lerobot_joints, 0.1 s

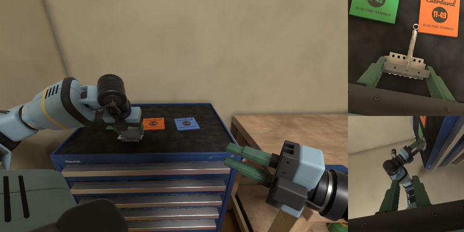R joints 75 5 -38 108 -92 57 63, 430 135 160, -10 99 -5, 1 -5 -100, 26. L joints -10 87 54 126 -108 98 72, 411 507 58, 32 30 -90, 68 -73 0, 74. Torso joints 398. Camera 183 63 371, 64 61 -46, 69 -72 0
{"right_j1.pos": 75.3, "right_j2.pos": 5.3, "right_j3.pos": -38.3, "right_j4.pos": 107.8, "right_j5.pos": -92.3, "right_j6.pos": 57.1, "right_j7.pos": 62.8, "right_grip.pos": 23, "left_j1.pos": -9.8, "left_j2.pos": 86.5, "left_j3.pos": 53.7, "left_j4.pos": 125.7, "left_j5.pos": -108.3, "left_j6.pos": 97.9, "left_j7.pos": 71.9, "left_grip.pos": 67, "t1.pos": 398.4}

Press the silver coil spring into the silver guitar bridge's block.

{"right_j1.pos": 75.2, "right_j2.pos": 5.3, "right_j3.pos": -38.3, "right_j4.pos": 107.9, "right_j5.pos": -92.3, "right_j6.pos": 57.1, "right_j7.pos": 62.8, "right_grip.pos": 23, "left_j1.pos": -10.9, "left_j2.pos": 85.4, "left_j3.pos": 51.9, "left_j4.pos": 126.5, "left_j5.pos": -110.6, "left_j6.pos": 96.0, "left_j7.pos": 72.8, "left_grip.pos": 58, "t1.pos": 398.5}
